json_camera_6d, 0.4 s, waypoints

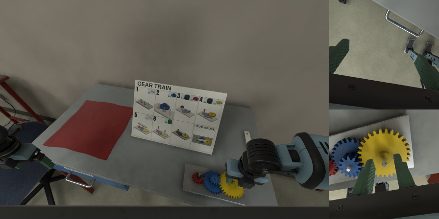R 263 271 517, 0 70 71, 97 17 -17, 32. L -493 213 521, 0 71 70, 100 0 0, 110. Base. Head 0 45. Camera 1428, 0 -71 -71
{"right": {"position": [0.263, 0.271, 0.517], "rotation": [0.239, -0.690, 0.683, 0.971, 0.169, -0.169], "gripper": 0.032}, "left": {"position": [-0.493, 0.213, 0.521], "rotation": [0.001, -0.704, 0.710, 1.000, 0.004, 0.002], "gripper": 0.110}, "base": [0.000, 0.000, 0.000], "head": [0.001, 0.787]}

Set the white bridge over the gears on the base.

{"right": {"position": [0.307, 0.206, 0.525], "rotation": [0.243, -0.685, 0.687, 0.970, 0.174, -0.170], "gripper": 0.043}, "left": {"position": [-0.493, 0.213, 0.521], "rotation": [0.002, -0.704, 0.710, 1.000, 0.004, 0.002], "gripper": 0.110}, "base": [0.000, 0.000, 0.000], "head": [0.001, 0.786]}
